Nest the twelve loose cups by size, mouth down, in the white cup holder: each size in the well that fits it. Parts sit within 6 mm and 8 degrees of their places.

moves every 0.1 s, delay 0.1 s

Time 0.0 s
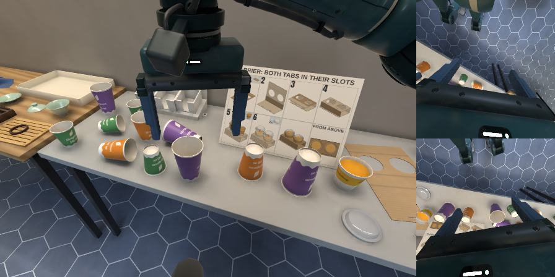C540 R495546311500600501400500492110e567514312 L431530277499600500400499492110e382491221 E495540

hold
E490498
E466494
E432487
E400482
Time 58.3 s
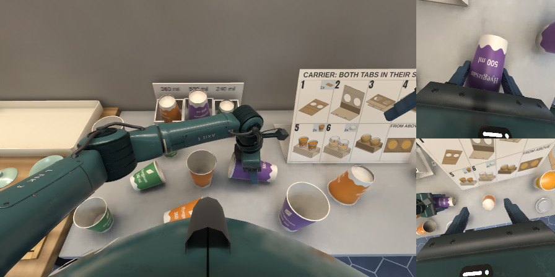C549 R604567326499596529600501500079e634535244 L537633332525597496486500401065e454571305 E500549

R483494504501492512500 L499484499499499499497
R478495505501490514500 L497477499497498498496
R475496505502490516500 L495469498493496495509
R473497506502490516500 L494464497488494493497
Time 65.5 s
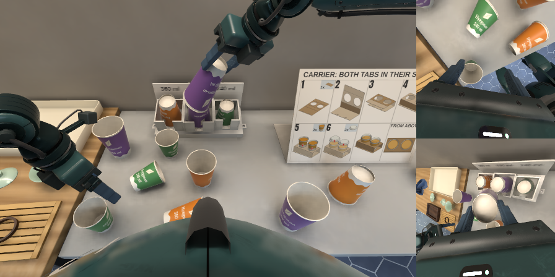C549 R503559363451579537585533542052e590503298 L439602301518598503580487442090e368551256 E500549

R481502517501507482500 L479517491502494508500
R484504516501507483500 L488511495501497505500
R487506514500507483500 L494505497
R492508510500506486500 L498501499500499501500
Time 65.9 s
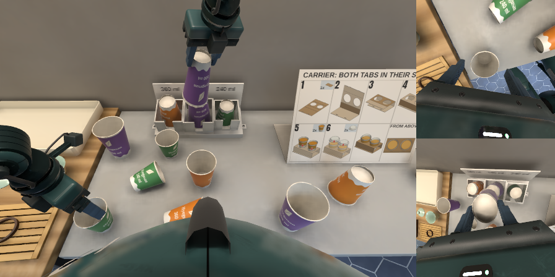C549 R495560371480588542595506531052e561497303 L429610296505600507586500449090e366546249 E500549

R496509506500505490500 L500500500
R499506504501503494500
R500503502501501497509
R500501500500500499500
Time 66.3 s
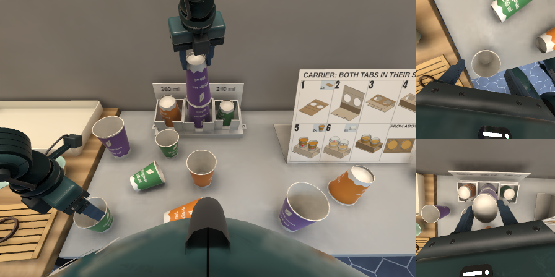C549 R493563374494590543596494526052e553498304 L429610296504600507587500450090e366546249 E500549

R500500500
hold
hold
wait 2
R499505505506499502500 L500509498500500500497
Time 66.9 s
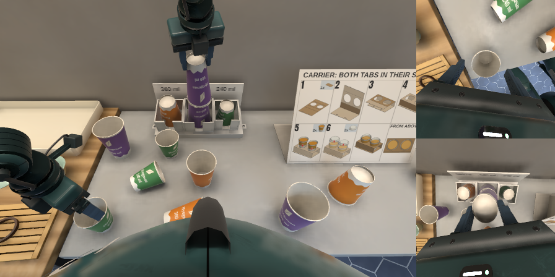C549 R493563374495590543596493526052e553498304 L429610296504600507587500450090e366546249 E500549

R499511509511499504500 L500517496500500500496
R499521509508499503500 L501520497500500500509
R500529509 L501517500500500500497
R500536509 L500515501
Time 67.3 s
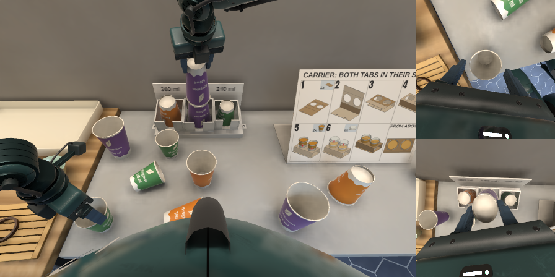C549 R492568377491585552596494526052e554499304 L429616296504600508586500450087e366548249 E500549

R500537509e498526511 L500513501
R500535508e498527511 L501508501501500500497
R500533509e499527510
R499528509500500501509e499526509 L500500500500500500497
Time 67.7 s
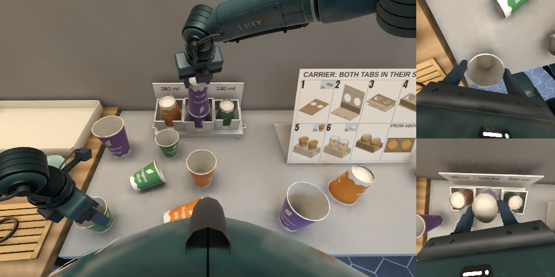C549 R492582381491585552596494527053e552508309 L429621296504600508586500450080e367550249 E500549

R500526509500500500509e498524507
R501523508500500500509 L500500500500500500497
R500520507500500500509
R500513504500500500509
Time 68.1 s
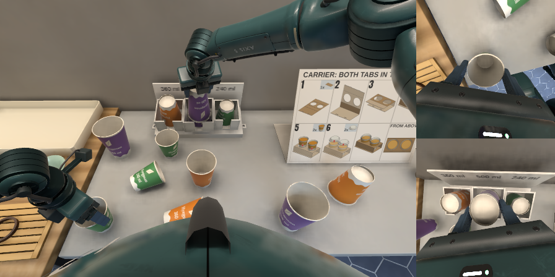C549 R492593384491585552596494526060e551519312 L429621296504600508586500450075e367550250 E500549

R500506502500500500519
hold
R500499500 L499500500500500500497
L499500500500500500496
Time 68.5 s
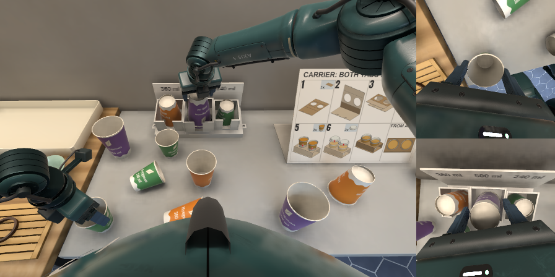C549 R492596385491585552596494526079e551520312 L429621296504600508586500450074e367550249 E500549

L500500500500500500509
L500500500500500500497
hold
hold
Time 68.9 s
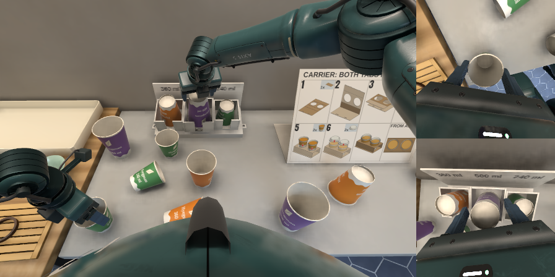C549 R492596385491585552596494526079e551520312 L429621296504600508586500450072e367550249 E500549

L500500500500500500496
hold
hold
R500486497 L500497500
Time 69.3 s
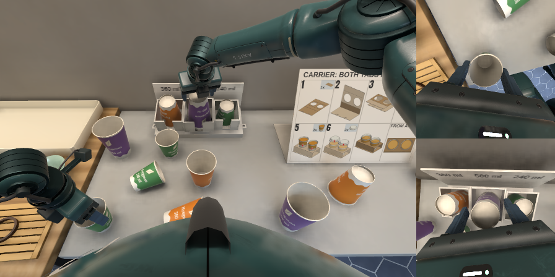C549 R492596385491585552596494526079e551520312 L429621296504600508586500450068e367550249 E500549

R501474492500500500497 L501493501
R507473487499500504509 L504486502499500499500
R513482482497500509497 L509481503498499496500
R517488480495499514500 L519479506495497491500
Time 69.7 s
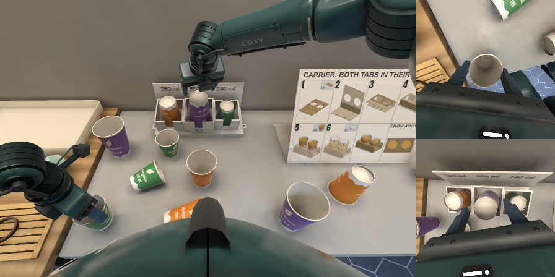C549 R494587381487585551596499526078e555514311 L431616296506600507587499450068e367549250 E500549

R518490478494499518500 L527480508493495487500
R518490478494499519497 L533480511492494485500
R519491478494500519500 L535480512492494484500
R519491477494500519497 L535480512492494483500
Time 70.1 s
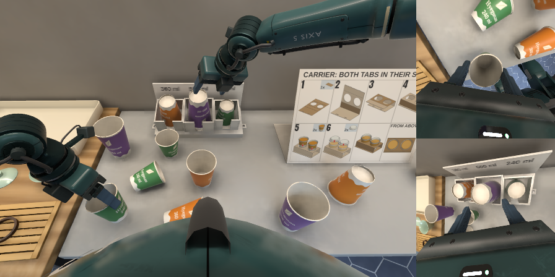C549 R502583371465583544593525527070e576511307 L442608300524597498588478458068e368552255 E500549

R519492477493499519500 L536480512493495483500
R519491478494499519497 L536480513494494483500
R520491478494499519500 L536480514494494483500
R520491477494499519500 L535480514494494483500
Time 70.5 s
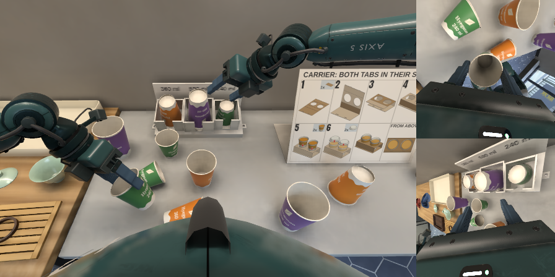C549 R510579362443573537582552524064e597517300 L457599305547588492582452469068e372558262 E500549

R520492477493499519500 L536480514494494483500
R520491477493499519500 L535480514495494482500
R520491478494499519500 L535480514495494482500
R520490478494499519504 L535480514496494482500
